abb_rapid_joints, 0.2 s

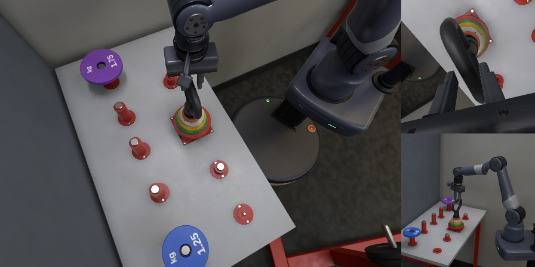R joints 39 33 72 0 74 94, 440 -310 1061, 1 0 -100, 72 -69 1, 32. Torso joints 524. Base. Camera 693 -107 1558, -30 -19 -93, -60 80 3
MoveAbsJ [39.3,32.7,72.4,0.2,74.3,94.4], vmax, fine, tool0;
g_MoveTo 31.5;
Set_torso [524.0];
Set_base [0.0,0.0,0.0];

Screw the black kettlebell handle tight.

MoveAbsJ [39.6,34.4,68.0,-0.1,77.4,94.1], vmax, fine, tool0;
g_MoveTo 0.0;
Set_base [0.3,0.1,0.0];
